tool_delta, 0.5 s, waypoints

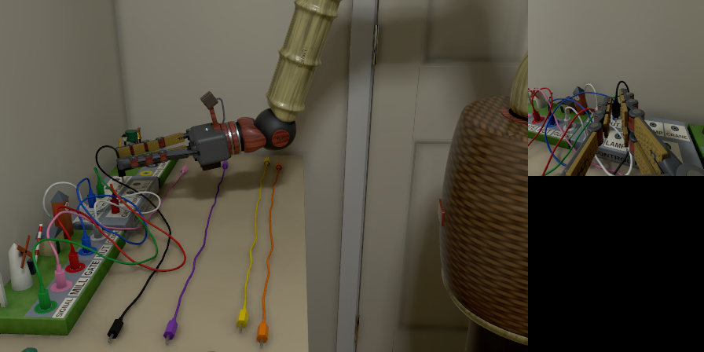R -250 316 898, -96 13 -23, -23 -1 97, 13. Base. Camera 433, 0 36 93, 100 1 0

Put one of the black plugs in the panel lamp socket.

R468500510499501500488 B500500500
